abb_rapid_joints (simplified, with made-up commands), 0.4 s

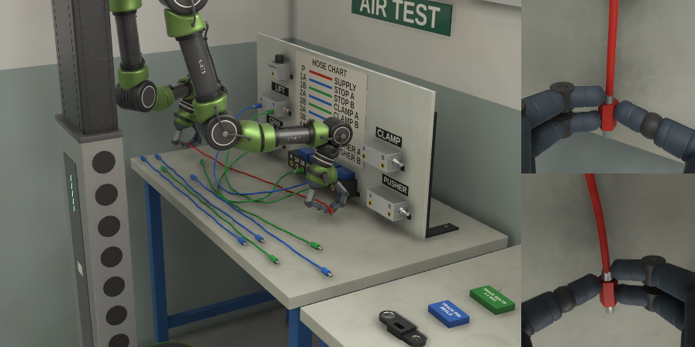R joints 9 7 81 -1 -115 6, 484 -296 883, 21 -12 -97, 95 -22 23, 8, tips 0 -14 129, 12 11 130, -12 12 130. L joints 32 -2 91 -17 -114 -24, 362 437 884, 16 13 -98, -97 -15 -18, 8, tips 0 13 129, 12 -11 130, -12 -12 130. Torso joints 791. Base. Camera -659 -2025 1776, 44 83 -35, 88 -47 -1
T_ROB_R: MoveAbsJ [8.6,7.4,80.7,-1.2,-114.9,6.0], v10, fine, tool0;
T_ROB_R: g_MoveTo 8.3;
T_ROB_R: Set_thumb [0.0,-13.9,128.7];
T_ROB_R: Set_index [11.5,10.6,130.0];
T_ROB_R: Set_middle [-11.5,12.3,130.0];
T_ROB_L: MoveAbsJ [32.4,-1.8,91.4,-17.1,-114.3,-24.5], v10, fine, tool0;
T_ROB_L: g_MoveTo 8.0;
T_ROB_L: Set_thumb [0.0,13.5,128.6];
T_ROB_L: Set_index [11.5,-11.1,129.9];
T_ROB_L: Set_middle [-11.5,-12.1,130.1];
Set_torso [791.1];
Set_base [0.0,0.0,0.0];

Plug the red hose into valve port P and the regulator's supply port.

T_ROB_R: MoveAbsJ [9.8,-10.3,112.7,-1.9,-114.2,4.7], v400, fine, tool0;
T_ROB_R: g_MoveTo 4.0;
T_ROB_R: Set_thumb [0.0,-11.7,127.7];
T_ROB_R: Set_index [11.5,9.7,128.7];
T_ROB_R: Set_middle [-11.5,10.0,129.1];
T_ROB_L: MoveAbsJ [36.2,-14.6,116.5,-18.9,-114.1,-28.8], v300, fine, tool0;
T_ROB_L: g_MoveTo 3.3;
T_ROB_L: Set_thumb [0.0,10.4,126.9];
T_ROB_L: Set_index [11.5,-9.5,128.7];
T_ROB_L: Set_middle [-11.5,-10.2,128.8];
Set_base [-0.1,0.0,0.0];
